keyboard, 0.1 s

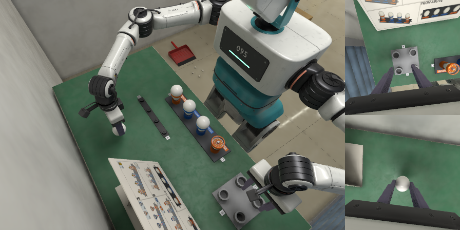R -214 765 419, 0 100 0, -54 0 84, 49. L 267 701 137, 0 100 0, -54 0 84, 64. Base. Camera 848, 1 85 53, 100 -1 0

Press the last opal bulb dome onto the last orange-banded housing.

R> d19 r10 s4 x10
